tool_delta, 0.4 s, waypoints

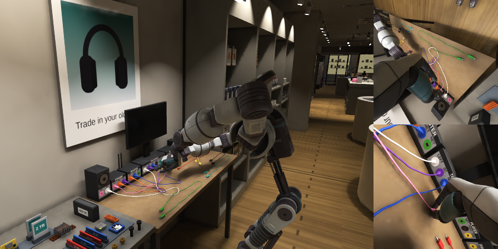R -138 815 1868, 0 88 48, -97 -11 20, 0, tips 17 44 153, 25 70 154, 9 54 86. L -138 569 1303, -83 56 6, -42 -54 -73, 17, tips 21 -32 153, 23 -84 155, 9 -55 93. Base. Camera 835, 0 24 97, 100 -1 0

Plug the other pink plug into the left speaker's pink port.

R491500482500500500501t506517495i502488495m500500495 L500500501500500500501t500500500i500500500m500500500 B500500500
